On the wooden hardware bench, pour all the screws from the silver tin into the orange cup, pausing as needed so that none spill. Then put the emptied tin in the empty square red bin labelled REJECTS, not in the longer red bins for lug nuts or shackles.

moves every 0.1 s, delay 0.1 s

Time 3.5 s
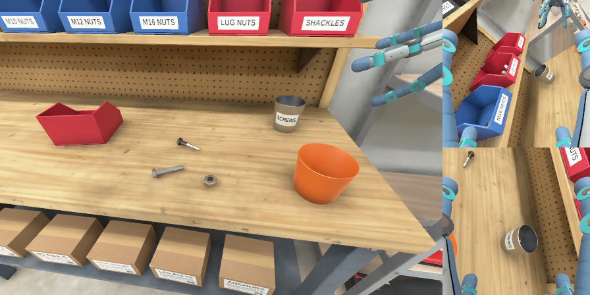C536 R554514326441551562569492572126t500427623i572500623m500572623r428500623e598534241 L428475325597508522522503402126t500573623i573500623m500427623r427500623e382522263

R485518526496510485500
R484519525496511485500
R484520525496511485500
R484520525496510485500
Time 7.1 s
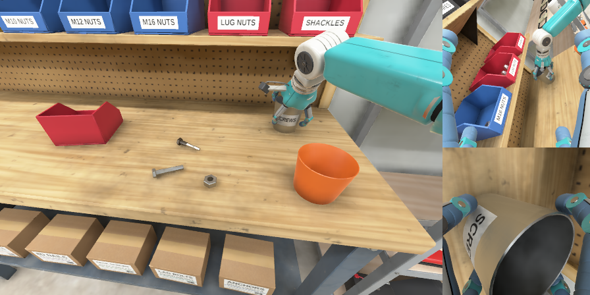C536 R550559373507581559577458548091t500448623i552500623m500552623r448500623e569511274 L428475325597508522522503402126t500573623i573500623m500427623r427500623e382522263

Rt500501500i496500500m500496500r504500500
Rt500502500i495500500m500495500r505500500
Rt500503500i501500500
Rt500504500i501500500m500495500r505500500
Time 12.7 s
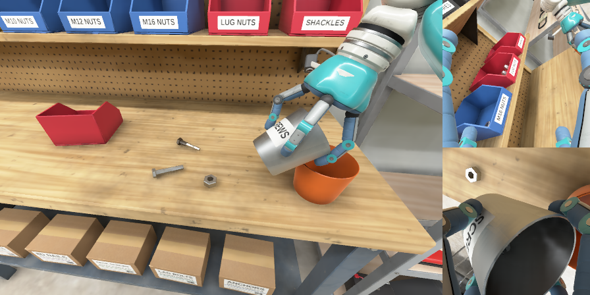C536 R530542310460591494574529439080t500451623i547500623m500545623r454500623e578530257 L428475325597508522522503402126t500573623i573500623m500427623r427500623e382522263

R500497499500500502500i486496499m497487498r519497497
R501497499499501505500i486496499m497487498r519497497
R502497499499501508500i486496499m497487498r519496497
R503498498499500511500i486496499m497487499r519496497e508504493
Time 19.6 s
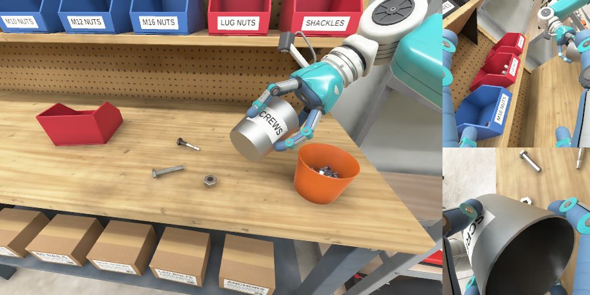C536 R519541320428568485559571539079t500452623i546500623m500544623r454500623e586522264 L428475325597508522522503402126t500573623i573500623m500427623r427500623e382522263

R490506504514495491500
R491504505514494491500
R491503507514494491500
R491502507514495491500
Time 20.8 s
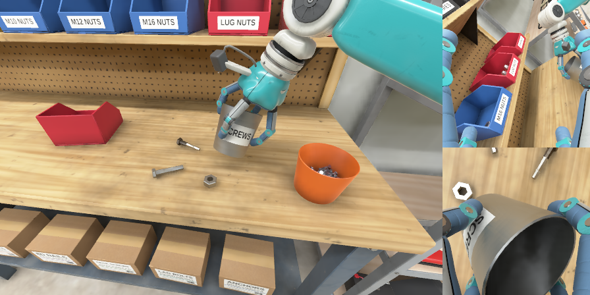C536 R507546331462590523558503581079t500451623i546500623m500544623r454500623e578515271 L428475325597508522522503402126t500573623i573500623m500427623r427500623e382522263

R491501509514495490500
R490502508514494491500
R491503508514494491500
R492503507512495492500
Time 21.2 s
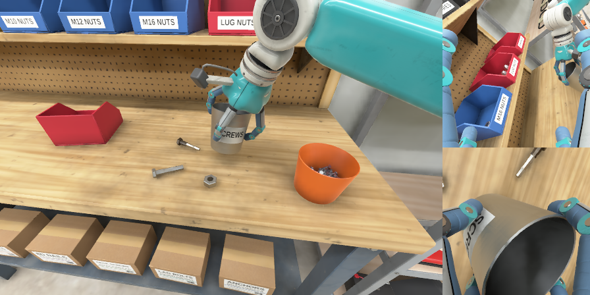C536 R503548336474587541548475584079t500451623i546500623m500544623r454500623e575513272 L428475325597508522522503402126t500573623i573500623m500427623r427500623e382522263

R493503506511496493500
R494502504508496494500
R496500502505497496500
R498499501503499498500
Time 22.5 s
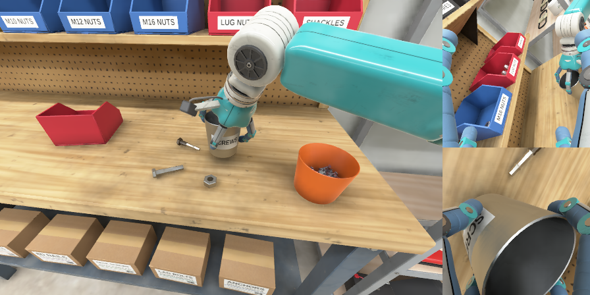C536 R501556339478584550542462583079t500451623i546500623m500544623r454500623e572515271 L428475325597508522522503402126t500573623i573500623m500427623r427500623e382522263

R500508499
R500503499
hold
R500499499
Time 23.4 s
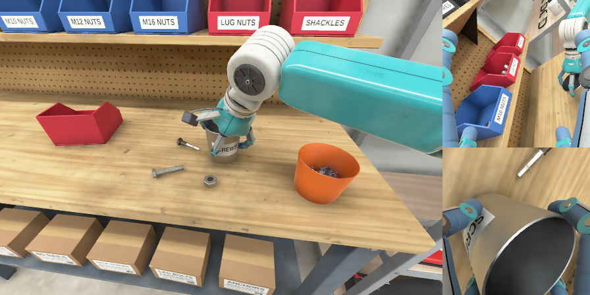C536 R501558339478584549542462583080t500451623i546500623m500544623r454500623e572516271 L428475325597508522522503402126t500573623i573500623m500427623r427500623e382522263

Rt500498500i502500500m500502500r498500500 L510506499500499505500
Rt500497500i503500500m500503500r497500500 L517512499500499508500
R500497499t500496500i504500500m500504500r496500500 L525518499500498512500
R500494499t500489500i512500500m500514500r488500500 L532523500501497515500
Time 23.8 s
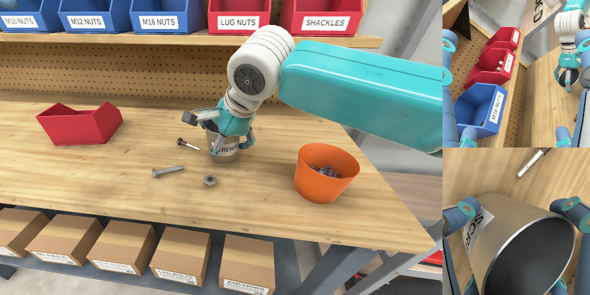C536 R501558339478584550542462583086t500448623i549500623m500547623r450500623e572516271 L434480325596517523522505403126t500573623i573500623m500427623r427500623e382522262

R501487498t500482500i519500500m500521500r481500500 L536526500501497517500
R501480497i520500500m500522500r480500500e505492506 L538528499500498518500
R502472495t500491500r487500499 L538528499500498518500
R505466492t500496499 L538527500501497518500
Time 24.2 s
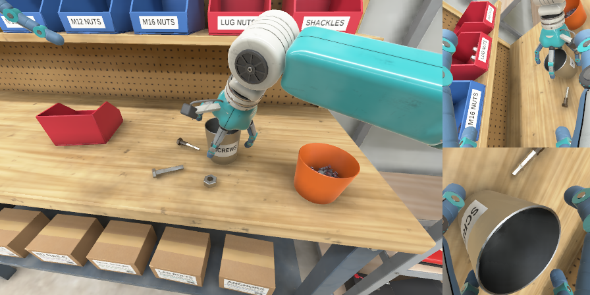C536 R502550338478584550542462583126t500430623i571500623m500572623r428500623e574513273 L451494326586544527524512404126t500573623i573500623m500427623r427500623e382521265

R511464488500501500500t500498500 L539527500501497519500e511495518
R518467485500503500500 L539528499500497519500e516496521
R529474483500505500500t500499500 L540528499500497518500e520495524
R538481481499507500500 L539528500501497518500e524495526
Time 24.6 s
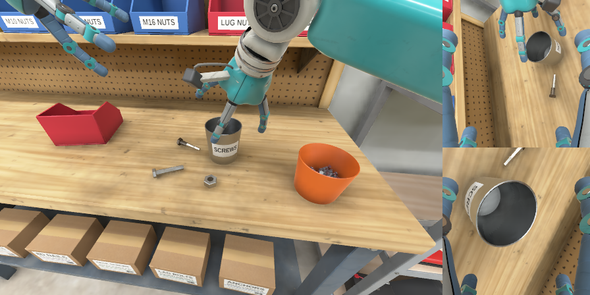C536 R508537333479584550544462581126t500428623i573500623m500573623r427500623e582511273 L466506326571563530524518405126t500573623i573500623m500427623r427500623e389519274

R544485480499508500500 L539528500501497518500e529495527
R547487480500509500500 L539528499500497518500e535495526
R547488481500509500500 L539528499500497518500e540495525
R547489481500509500500 L538528499501497518500e542495522
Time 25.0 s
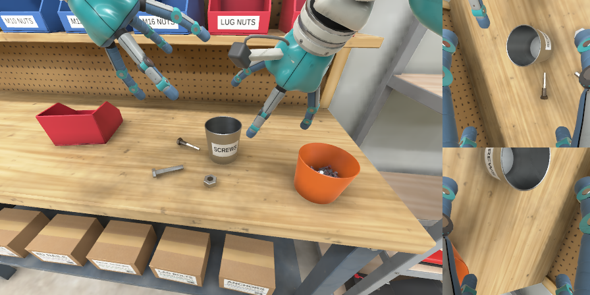C536 R527531325486584552554463575126t500427623i573500623m500573623r427500623e597512267 L483519327550580533522525406126t500573623i573500623m500427623r427500623e403516286

R544490482500508499500 L533525499501498516500e540495518
R538491484500508499500 L528520499500498513500
R528493488500506500500 L520514499500498509500
R518494492500503500500 L512508499500499506500e514493507
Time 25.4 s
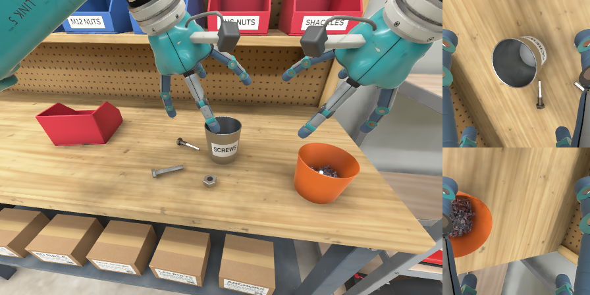C536 R546527318492584553563462568126t500427623i573500623m500573623r427500623e608513259 L496530327530589535519530407126t500573623i573500623m500427623r427500623e418514292

R508497495 L505503499500500503500e505494505
R501498498500501500500
hold
hold
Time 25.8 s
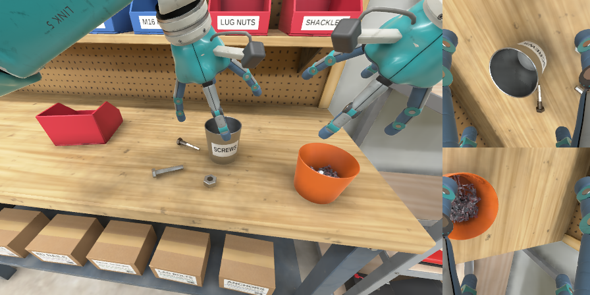C536 R549527316493584554564463567126t500427623i573500623m500573623r427500623e610513258 L498532327526590535518531407126t500573623i573500623m500427623r427500623e419513294

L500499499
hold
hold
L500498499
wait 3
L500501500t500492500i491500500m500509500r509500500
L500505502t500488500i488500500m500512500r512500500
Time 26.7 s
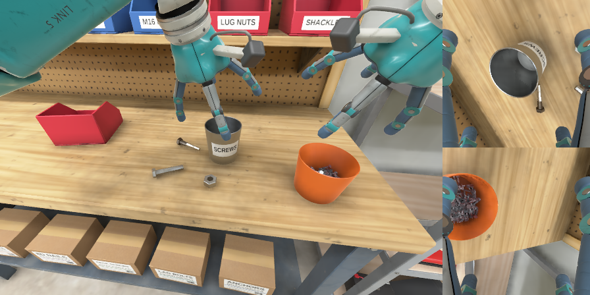C536 R549527317493584554564462567126t500427623i573500623m500573623r427500623e610512258 L498532327526590535518531407126t500571623i571500624m500429624r429500624e419513293

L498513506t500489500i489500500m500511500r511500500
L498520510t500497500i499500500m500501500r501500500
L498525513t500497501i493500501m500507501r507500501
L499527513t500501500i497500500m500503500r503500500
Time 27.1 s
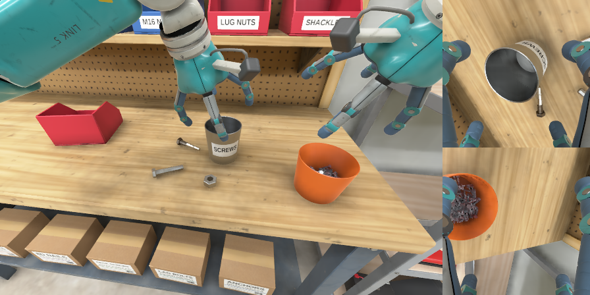C536 R549527317493584554564462567126t500427623i573500623m500573623r427500623e610512258 L498539330526590535519531407110t500561624i562500624m500438624r438500624e418515292

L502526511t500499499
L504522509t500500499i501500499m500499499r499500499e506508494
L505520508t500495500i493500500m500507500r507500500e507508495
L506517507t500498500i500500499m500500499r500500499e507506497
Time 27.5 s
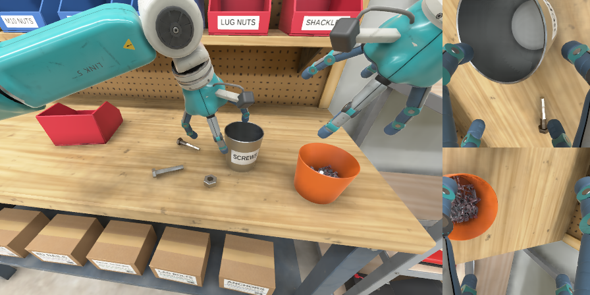C536 R549527317493584554564462567126t500427623i573500623m500573623r427500623e610512258 L499550335526590535519531407105t500560623i558500623m500442623r442500623e420518290

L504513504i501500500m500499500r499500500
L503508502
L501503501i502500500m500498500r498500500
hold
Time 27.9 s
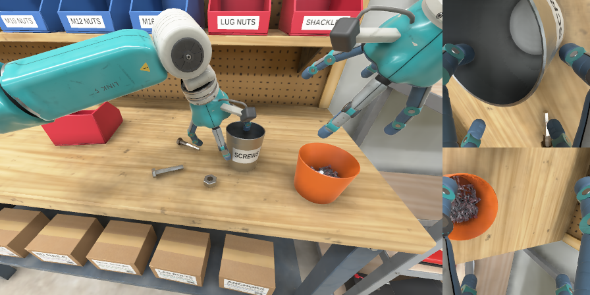C536 R549527317493584554564462567126t500427623i573500623m500573623r427500623e610512258 L501556337526590535519531407103t500558623i558500623m500442623r442500623e421519289

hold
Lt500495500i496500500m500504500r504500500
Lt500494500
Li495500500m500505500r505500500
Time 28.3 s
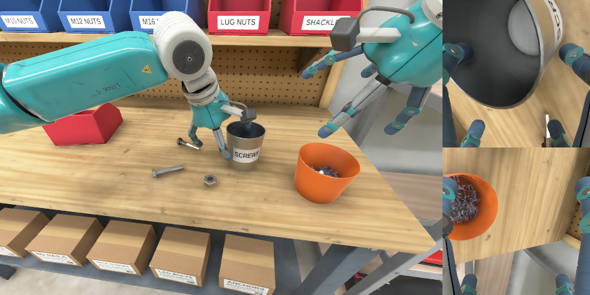C536 R549527317493584554564462567126t500427623i573500623m500573623r427500623e610512258 L501556338526590535519531407099t500556623i556500623m500444623r444500623e421519289

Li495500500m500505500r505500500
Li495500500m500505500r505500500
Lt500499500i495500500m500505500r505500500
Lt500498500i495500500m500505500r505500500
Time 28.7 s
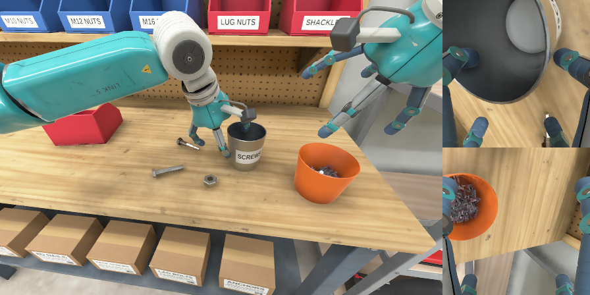C536 R549527317493584554564462567126t500427623i573500623m500573623r427500623e610512258 L501556338526590535519531407089t500552623i550500623m500450623r450500623e421519289

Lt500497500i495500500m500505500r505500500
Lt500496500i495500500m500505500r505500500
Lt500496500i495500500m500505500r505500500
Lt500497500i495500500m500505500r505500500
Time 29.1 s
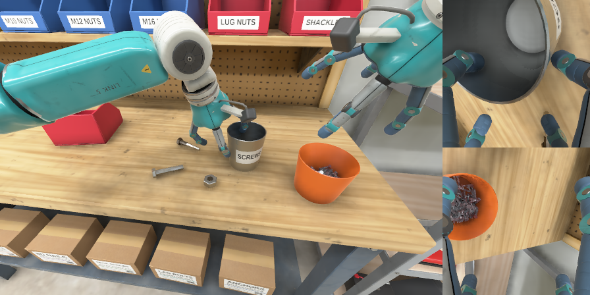C536 R549527317493584554564462567126t500427623i573500623m500573623r427500623e610512258 L501556338526590535519531407081t500549623i545500623m500455623r455500623e421519289

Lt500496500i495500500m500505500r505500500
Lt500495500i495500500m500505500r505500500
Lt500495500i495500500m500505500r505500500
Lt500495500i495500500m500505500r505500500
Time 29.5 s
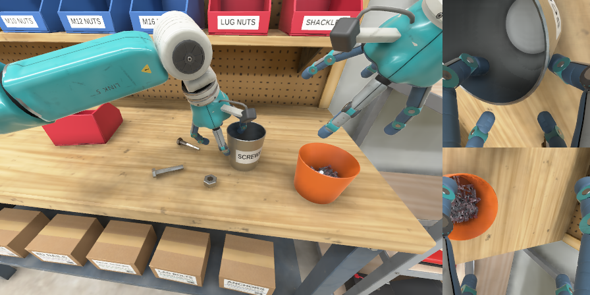C536 R549527317493584554564462567126t500427623i573500623m500573623r427500623e610512258 L501556338526590535519531407069t500543623i539500623m500461623r461500623e421519289

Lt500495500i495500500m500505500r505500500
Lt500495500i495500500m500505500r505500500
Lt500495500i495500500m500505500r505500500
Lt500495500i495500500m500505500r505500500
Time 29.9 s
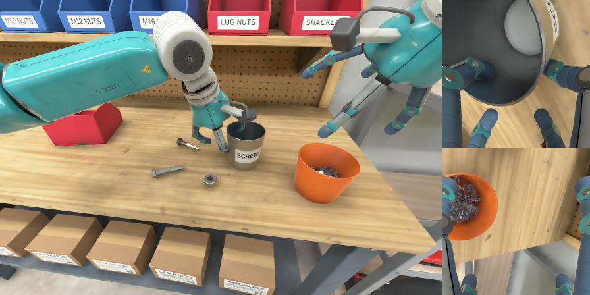C536 R549527317493584554564462567126t500427623i573500623m500573623r427500623e610512258 L501556338526590535519531407059t500538623i535500623m500466623r466500623e421519289

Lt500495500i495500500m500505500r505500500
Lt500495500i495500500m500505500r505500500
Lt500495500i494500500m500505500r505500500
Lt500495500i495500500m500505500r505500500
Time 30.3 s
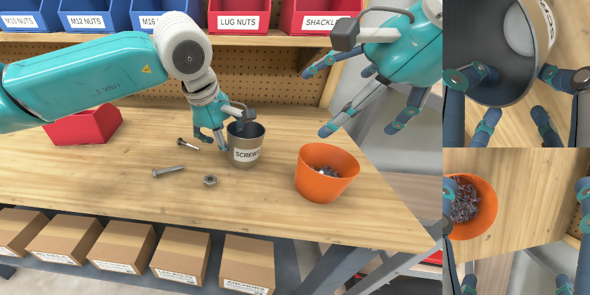C536 R549527317493584554564462567126t500427623i573500623m500573623r427500623e610512258 L501556338526590535519531407046t500531623i528500623m500472623r472500623e421519289

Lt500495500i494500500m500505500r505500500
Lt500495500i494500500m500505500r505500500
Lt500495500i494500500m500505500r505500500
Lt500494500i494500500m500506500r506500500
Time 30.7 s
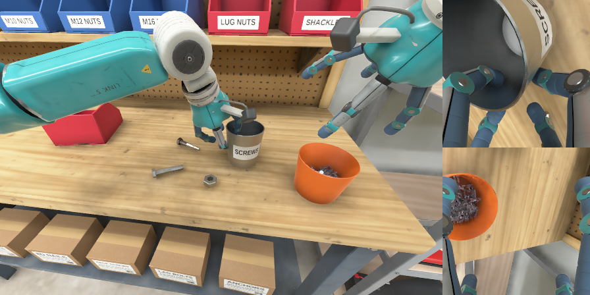C536 R549527317493584554564462567126t500427623i573500623m500573623r427500623e610512258 L501556338526590535519531407035t500525623i522500624m500478623r478500623e421519289

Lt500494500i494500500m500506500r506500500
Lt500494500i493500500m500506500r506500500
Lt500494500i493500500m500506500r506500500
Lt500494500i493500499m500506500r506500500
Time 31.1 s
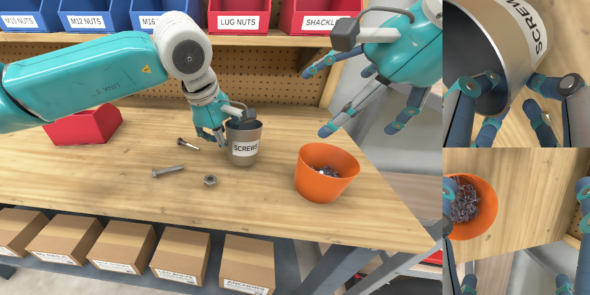C536 R549527317493584554564462567126t500427623i573500623m500573623r427500623e610512258 L501556338526590535518531407021t500519624i516500624m500484624r484500624e421519289

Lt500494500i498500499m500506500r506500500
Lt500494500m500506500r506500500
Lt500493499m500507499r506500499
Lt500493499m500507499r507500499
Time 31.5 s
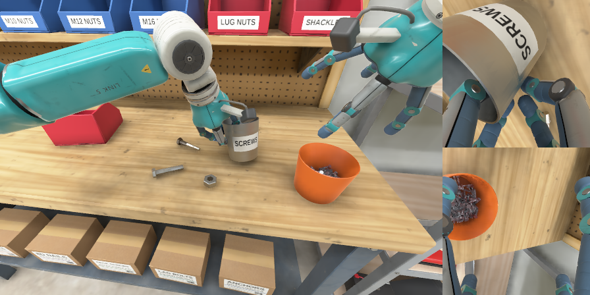C536 R549527317493584554564462567126t500427623i573500623m500573623r427500623e610512258 L501556338526590535519531407008t500512624i515500624m500491624r491500624e421519289

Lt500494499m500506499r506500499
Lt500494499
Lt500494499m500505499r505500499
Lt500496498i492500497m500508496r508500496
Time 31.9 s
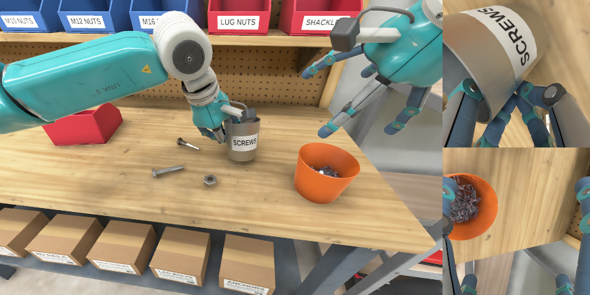C536 R549527317493584554564462567126t500427623i573500623m500573623r427500623e610512258 L501556338526590535519531407001t500507624i516500624m500493625r492500625e421519289

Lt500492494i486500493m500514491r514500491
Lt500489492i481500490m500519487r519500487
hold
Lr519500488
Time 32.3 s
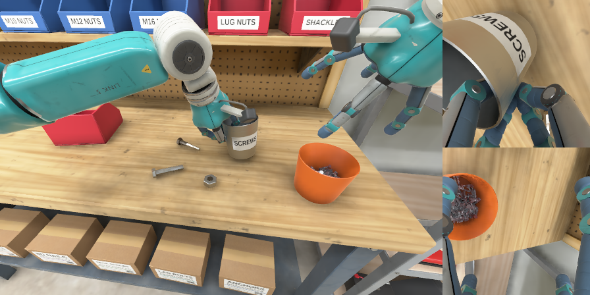C536 R549527317493584554564462567126t500427623i573500623m500573623r427500623e610512258 L501556338526590535519531407000t500506623i512500622m500495623r494500624e421519289

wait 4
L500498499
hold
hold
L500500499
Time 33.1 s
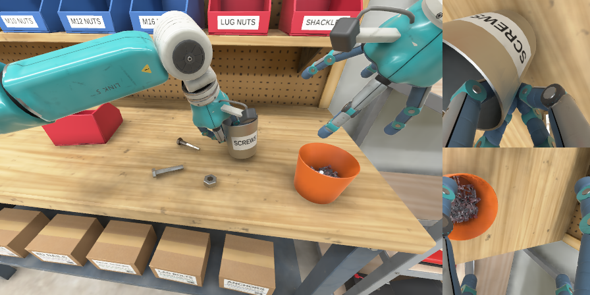C536 R549527317493584554564462567126t500427623i573500623m500573623r427500623e610512258 L501556338526590535519531407000t500506623i512500622m500495623r494500624e421519289

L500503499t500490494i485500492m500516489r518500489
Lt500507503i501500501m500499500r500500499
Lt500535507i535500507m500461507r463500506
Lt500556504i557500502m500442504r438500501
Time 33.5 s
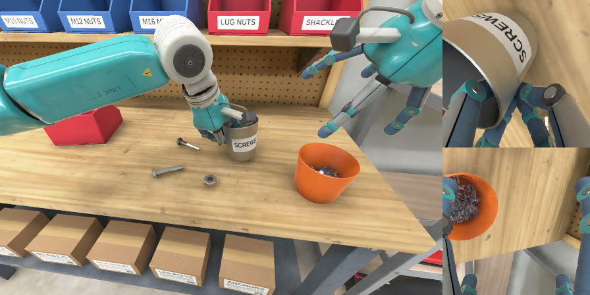C536 R549527317493584554564462567126t500427623i573500623m500573623r427500623e610512258 L501557338526590535519531407035t500526629i528500628m500478629r478500628e421519289

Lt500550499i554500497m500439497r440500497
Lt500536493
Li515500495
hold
